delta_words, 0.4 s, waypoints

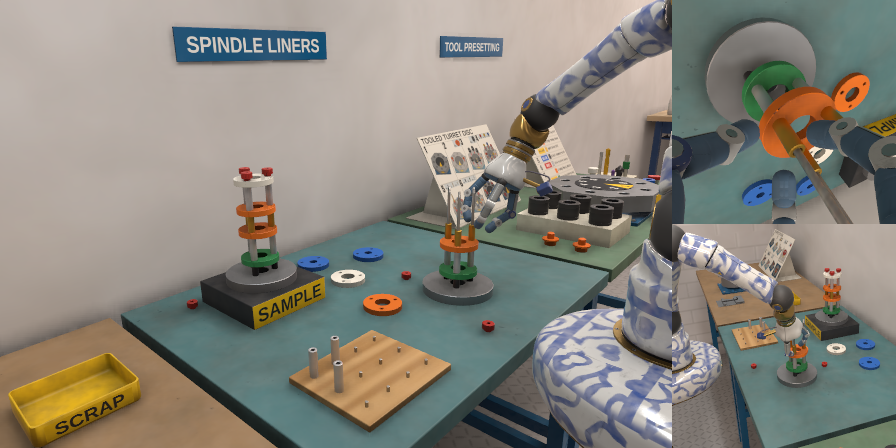R 293 315 1011, -47 88 -10, -86 -48 -17, 38, tips 0 -28 147, 23 13 147, -23 13 146. Base. Camera 1289, -1 29 96, 100 4 0

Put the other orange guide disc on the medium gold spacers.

R right 18 up 44 away 4 tipaway 0 open 54t500473500i525514500m475514500 B500500500
